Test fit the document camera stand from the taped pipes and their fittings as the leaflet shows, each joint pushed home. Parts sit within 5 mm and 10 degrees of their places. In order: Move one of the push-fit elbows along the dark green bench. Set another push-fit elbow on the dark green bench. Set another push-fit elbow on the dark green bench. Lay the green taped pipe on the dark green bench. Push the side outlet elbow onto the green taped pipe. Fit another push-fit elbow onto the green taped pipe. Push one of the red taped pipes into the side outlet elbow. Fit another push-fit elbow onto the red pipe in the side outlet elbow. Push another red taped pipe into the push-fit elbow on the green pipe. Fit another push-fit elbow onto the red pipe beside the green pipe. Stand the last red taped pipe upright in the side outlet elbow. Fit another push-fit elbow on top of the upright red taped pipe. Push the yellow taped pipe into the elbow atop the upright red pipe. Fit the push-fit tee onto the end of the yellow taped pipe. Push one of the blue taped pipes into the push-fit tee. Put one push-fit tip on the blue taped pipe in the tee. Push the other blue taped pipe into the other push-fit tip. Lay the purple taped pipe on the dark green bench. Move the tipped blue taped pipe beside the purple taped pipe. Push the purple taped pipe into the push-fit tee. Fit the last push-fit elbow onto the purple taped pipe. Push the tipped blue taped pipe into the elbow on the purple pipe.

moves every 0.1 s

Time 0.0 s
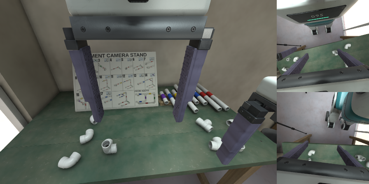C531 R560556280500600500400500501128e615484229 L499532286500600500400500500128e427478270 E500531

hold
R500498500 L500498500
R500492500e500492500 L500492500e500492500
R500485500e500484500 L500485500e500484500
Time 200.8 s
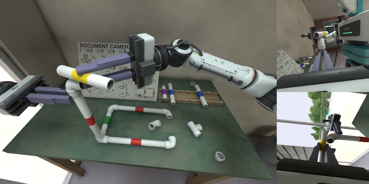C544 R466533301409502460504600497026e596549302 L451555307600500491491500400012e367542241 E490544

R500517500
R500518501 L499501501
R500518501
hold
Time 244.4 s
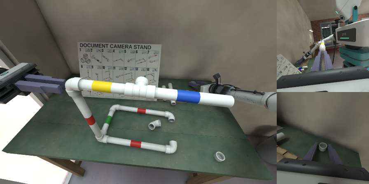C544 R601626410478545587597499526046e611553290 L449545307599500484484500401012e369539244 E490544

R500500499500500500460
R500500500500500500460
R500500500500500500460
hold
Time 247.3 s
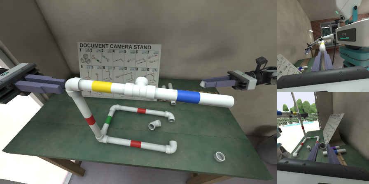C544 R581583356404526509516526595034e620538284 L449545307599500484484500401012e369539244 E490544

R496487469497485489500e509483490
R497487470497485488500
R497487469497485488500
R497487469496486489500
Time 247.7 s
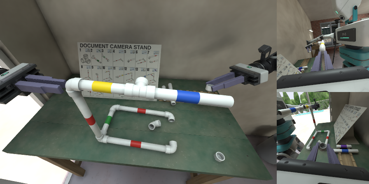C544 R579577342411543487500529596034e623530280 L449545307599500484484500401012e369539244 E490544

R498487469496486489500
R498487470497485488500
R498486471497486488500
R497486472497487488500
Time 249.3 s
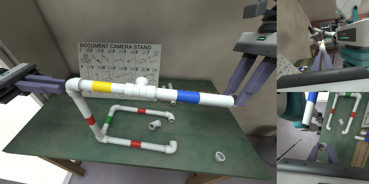C544 R568556303489596474503526596034e626510268 L449545307599500484484500401012e369539244 E490544

R490488485506501483500
R490488485506502483500
R491487485506502484500
R491486485506502484500
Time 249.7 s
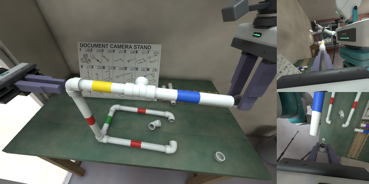C544 R564550296514598484511514598034e619498271 L449545307599500484484500401012e369539244 E490544

R491486485506502483500
R490487485506502483500e469465503
R489488487505501485500e467466501
R485491492503501491500e470472500
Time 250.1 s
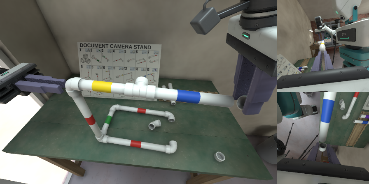C544 R559544290539592493515502599034e605483273 L449545307599500484484500401012e369539244 E490544

R484496498501501496500e476481501
R490499500
hold
R500500500
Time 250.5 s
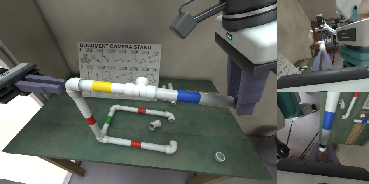C544 R555543289542590493516500599034e598478273 L449545307599500484484500401012e369539244 E490544

hold
hold
hold
hold
R497500501500500499500 L502500500
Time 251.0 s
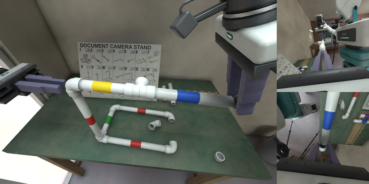C544 R555543290542590493516500599034e598478273 L449545307599500484484500401012e369539244 E490544

R494500502500500498500 L504500500
R492501502500500498500 L505500499
R491501502500500498500 L504500499
R491500501 L503499500
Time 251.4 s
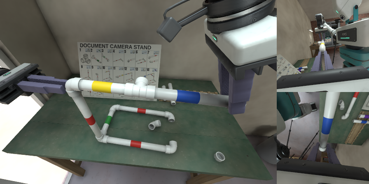C544 R551544290545589493516500599034e593476275 L451545307599500484484500401012e369539244 E490544

R492500501 L502500500
R493500502
R494499502 L502500499
R494500501 L503500499
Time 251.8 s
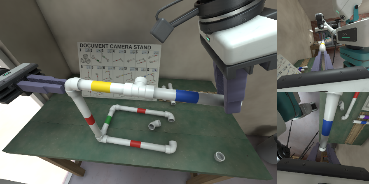C544 R549543291546588493516500599034e591475276 L450545307599500484484500401012e368539244 E490544

R495500501
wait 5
R496500501500500502512 L504500499
hold
hold
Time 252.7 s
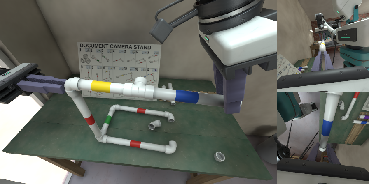C544 R549544291545589493516500599040e590475277 L450545307599500484484500401012e369539244 E490544

hold
L500500500
R501500500
hold
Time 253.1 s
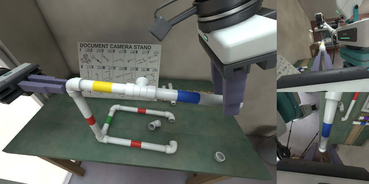C544 R548544291545589493516500599046e590475277 L451545307599500484484500401012e369539244 E490544

R502500500 L499500500
L498500501
R502500499 L498500501
L498500500
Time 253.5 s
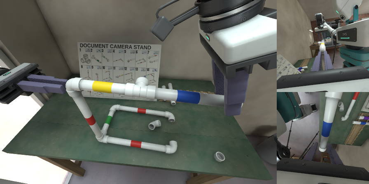C544 R549544291545589493516500599046e591476276 L450545307599500484484500401012e369539244 E490544

L496500500
R499498501 L496500501
R497493501
R493486501
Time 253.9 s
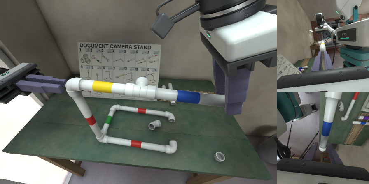C544 R549542291545589493516500599046e591475276 L449545307599500484484500401012e369539244 E490544

R488477502
R487473505501501500500e487490494
R490475510504504502500e492492493
R496481518506508505490e500497495
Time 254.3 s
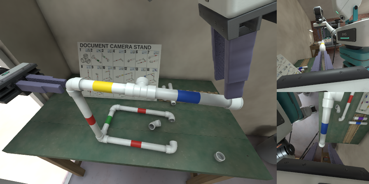C544 R544531293543590494519498598046e586472274 L449545307599500484484500401012e369539244 E490544

R501491527508511507500
R504503535510513507500
R505514541510513507500
R506522545510513508500e512511508
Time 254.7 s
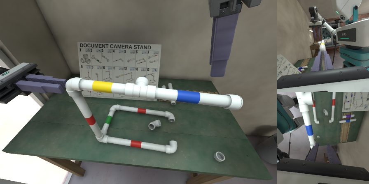C544 R545532308532595499538488592036e590475276 L449545307599500484484500401012e369539244 E490544

R506526546511513508500
R506527547511513508500
R506527547511512508500
R506527547511512507500
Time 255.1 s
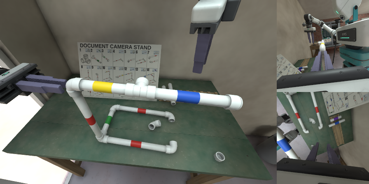C544 R548544329521597508557480580036e595481280 L449545307599500484484500401012e369539244 E490544

R506526547511513507500e509520514
R506526546511513508500
R506528544511513508500
R505529540511513508500e511524512
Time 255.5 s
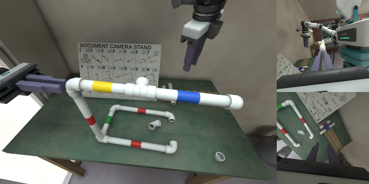C544 R550554347514597518572477565036e598489286 L449545307599500484484500401012e369539244 E490544

R503531534511512508500e513525510
R503533528511512508500
R502535521511513508500e513522504
R501537515511513508500e515525503
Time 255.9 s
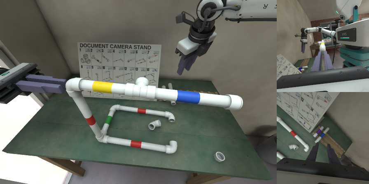C544 R552570362508594533588478543036e603500290 L449545307599500484484500401012e369539244 E490544

R500539511511513508500e514524502
R500539509510513508500e513527503
R501539508510513508500
R501539508511513508500
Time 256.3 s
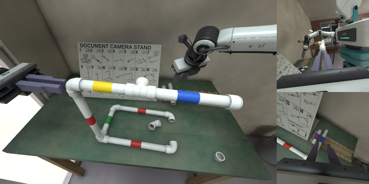C544 R553588366505588546596484521036e608511291 L449545307599500484484500401012e369539244 E490544

R501539508511513508500e506528504
R501539508510513508500e503531506
R501539508510513508500
R501533507509511507500
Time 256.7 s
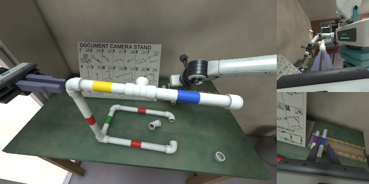C544 R553605370505581559600494499036e609523294 L449545307599500484484500401012e369539244 E490544

R501525505507508505500
R501515503505505503500
R500506501502502502500
hold
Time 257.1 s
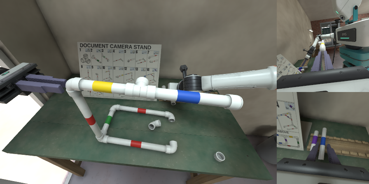C544 R553613371506577564600500491036e609529295 L449545307599500484484500401012e369539244 E490544

hold
hold
hold
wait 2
R502509508
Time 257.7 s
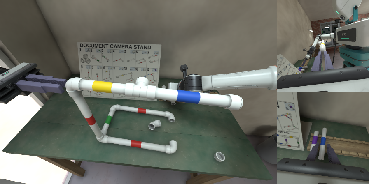C544 R553613371506577564600500491036e609529295 L449545307599500484484500401012e369539244 E490544

R503519516
R502525520e486508511
R501524520
R501517514
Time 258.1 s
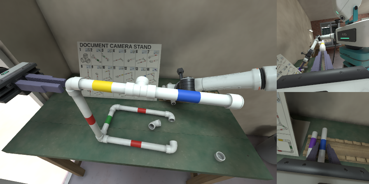C544 R554623380506577564600500491036e604532299 L449544307599500484484500401012e369539244 E490544

R501510508
hold
R500501501
hold
R500500500500501500464
